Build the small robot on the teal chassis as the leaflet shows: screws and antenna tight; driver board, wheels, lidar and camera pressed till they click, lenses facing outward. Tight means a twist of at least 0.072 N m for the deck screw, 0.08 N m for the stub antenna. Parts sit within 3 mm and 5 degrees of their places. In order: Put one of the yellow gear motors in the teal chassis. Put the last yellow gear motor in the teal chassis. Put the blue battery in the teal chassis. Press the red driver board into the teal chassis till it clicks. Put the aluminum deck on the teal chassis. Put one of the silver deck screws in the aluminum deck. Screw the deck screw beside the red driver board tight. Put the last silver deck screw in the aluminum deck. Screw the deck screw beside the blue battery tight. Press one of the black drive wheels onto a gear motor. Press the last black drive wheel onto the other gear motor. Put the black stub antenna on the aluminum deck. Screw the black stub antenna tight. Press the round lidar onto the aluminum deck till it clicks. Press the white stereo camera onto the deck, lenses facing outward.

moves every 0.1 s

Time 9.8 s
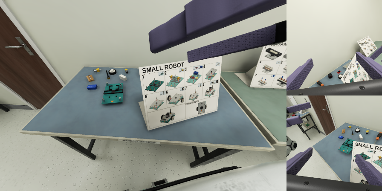C546 R516515293426550545566540564128e624525283 L469491304566508574574507433128e387551259

hold
R500497500 L500497500
R500491500e500491500 L500490500e500490500
R500483500e500482499 L500483500e500482500
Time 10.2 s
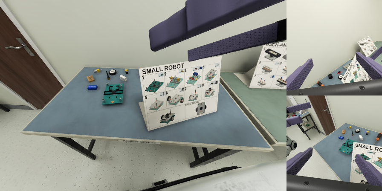C546 R516515293426550545566540564128e624525284 L469491304566508574574506433128e387551259

R500477500e498478502 L500477499e500477501
R500476500e497478503 L500476500e500476502
R500479500e499480501 L500480500e500480501
R500483500e501483500 L500484500e500484500
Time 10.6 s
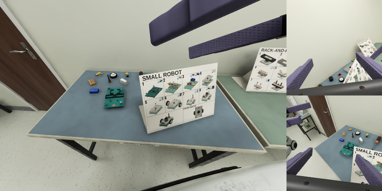C546 R516513293426550545566540563128e623524284 L469489304566508574574507433128e387550259

R500488500e503485497 L500488500e500488498
R500495500e504492496 L500494500e499495497
L500499500
hold
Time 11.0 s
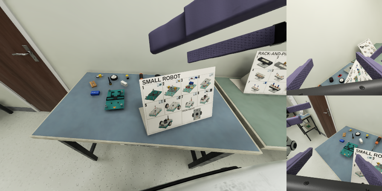C546 R516516293426550545566540564128e624525283 L469491304566507575574507433128e386551259

hold
hold
L501495497497500503500
L501490495494499506500
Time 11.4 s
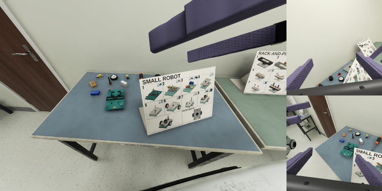C546 R516515293426550545566540564128e624525283 L469490303566510574574507433128e387548259

L501486493490498509500
L501483491487498512500
L500482490485498515500
L499482490483498516500e517431500
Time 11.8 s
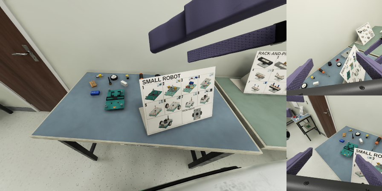C546 R516515293426550545566540563128e624525283 L469483299559539571575507434128e389523263

L499481490482497517500e518430490
L498481492483497517500e519434483
L496487500484497515500e519447483
L494496509486497513500e517462486
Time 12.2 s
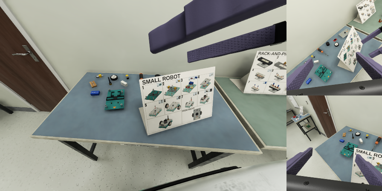C546 R516516293426550545566540564128e624525284 L468477298543569558576507435128e398495258

L494505513490498509500e510479490
L496510512495499505500e502492494
L497508507498500502500e498499497
hold
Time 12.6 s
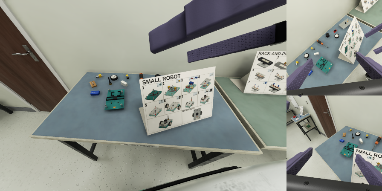C546 R516515293426550545566540564128e624525283 L466480302537577552576507435128e400489254

L500500501
hold
hold
hold
B500500498
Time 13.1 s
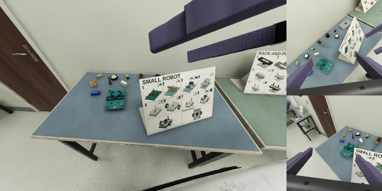C546 R516515293426550545566540564128e624525283 L467480302537577552576507435128e400490254

B500500492
B500500482
B500500472
R501500500 L501500500 B500500464
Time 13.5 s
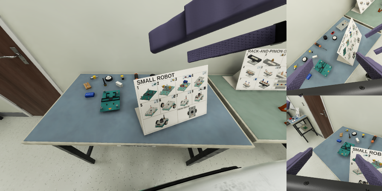C546 R516515293426550545566540563128e623525285 L467480302537577552576507435128e400490253

L501500500 B500500456
L501500500 B500500448
B500500441
R501500500 B500500435
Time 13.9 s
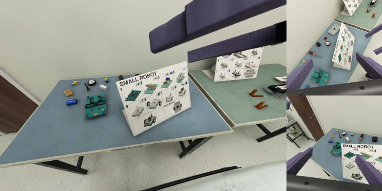C546 R516515293426550545566540563128e623525286 L467480302537577552576507435128e399490252

B500500430
B500500426
L501500500 B500500423
B500500421
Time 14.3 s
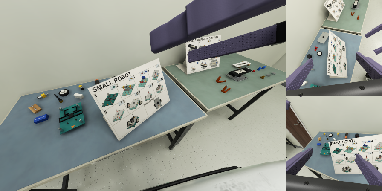C546 R516515293426550545566540563128e622525287 L467480302537577552576507435128e399490251

B500500420
B500500420
B500500421
B500500424
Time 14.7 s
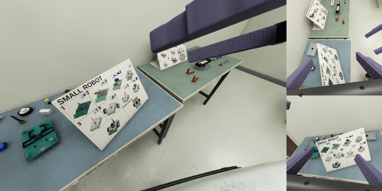C546 R516515293426550545566540563128e622525286 L467480302537577552576507435128e399490251

B500500428
B500500433
B500500438
B500500445
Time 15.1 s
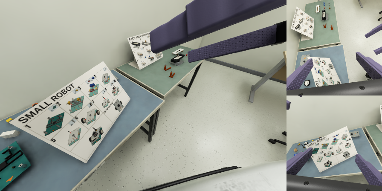C546 R516515293426550545566540563128e623525286 L467480302537577552576507435128e399490252

L499500500 B500500452
B500500460
B500500468
R499500500 B500500478
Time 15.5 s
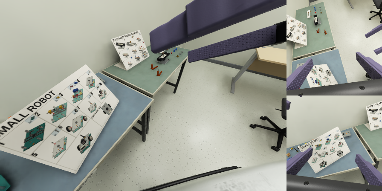C546 R516515293426550545566540564128e624525284 L467480302537577552576507435128e400490254

B500500487
L498500499
hold
hold
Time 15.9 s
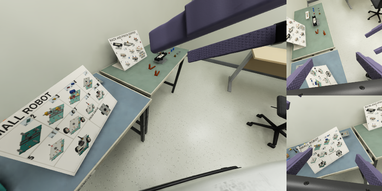C546 R516515293426550545566540563128e624525283 L466480302537577552576507435128e400490254

hold
R500500500
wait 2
L491499504499498500460e497498494
L480497509498496500460e493495488
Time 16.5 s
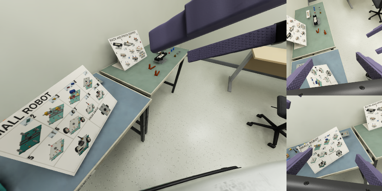C546 R516515293426550545566540564128e624524283 L464479303536577552577507437128e399489253

L467497513497495500460e489494481
L457501516496492500500e487494477
L448505516495489500460e485496475
L443510515495488500460e485498477
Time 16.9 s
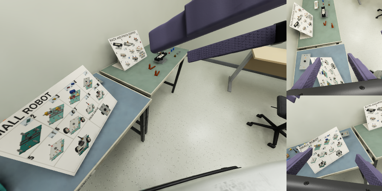C546 R516515293426550545566540564128e624525283 L444481309530581551585502447069e394487244

L441515513494487500470e486504483
L442519511494485500500e487507488
L443522509494484501500e487507486
L443524506495483502500e487508486
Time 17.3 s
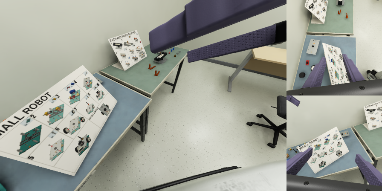C546 R516515293426550545566540564128e624525283 L418490313518585549594498467049e388490237

L444526504495483501500e486512489
L445530503495482501500
L445532502495481501500
L446533500495481502500
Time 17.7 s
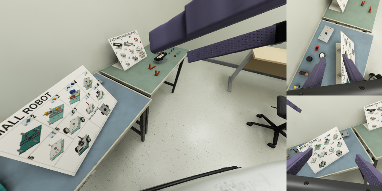C546 R516515293426550545566540564128e624525283 L394503314505589545600498494049e382496233

L448534498496480502500
L449535497497480502500
L450536496498480502500
L451538495498480502500
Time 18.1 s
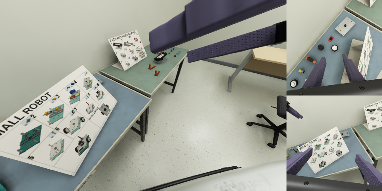C546 R516515293426550545566540564128e624525283 L374517313491591541598500521049e376504228

L452539494498480503500e490517486
L453539493499479503500
L454539492501480503500
L455541491501480504500
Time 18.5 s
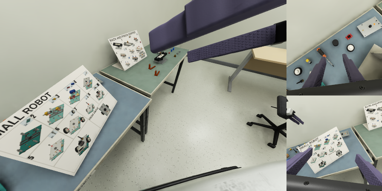C546 R516515293426550545566540564128e624525283 L350537308474590534585504553049e372512222

L456543490501480504500
L457543490502481504500
L458543489503482504500
L459543488503482504500
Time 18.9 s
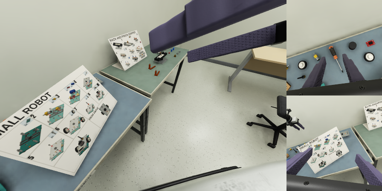C546 R516515293426550545566540564128e624525283 L331556304460588527565507575049e369521216

L461544488504482504500
L462545487504483504500
L463546486504484504500
L463546486504485505500
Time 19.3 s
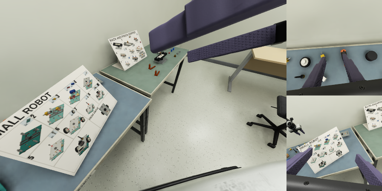C546 R516515293426550545566540564128e624525283 L317573298450584520546506589049e368528212

L465547486505486505500
L467548486505487505500
L468548485504488504500
L470548485504490504500
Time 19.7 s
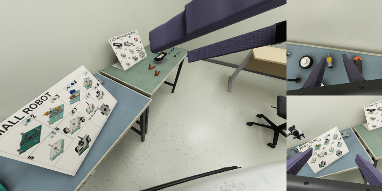C546 R516515293426550545566540564128e624525283 L300597290440579513524502597049e368533212

L474546487504493503500e501506507
L479541490502496502500e501505509
L485532493e500505510
L491524496e501504508
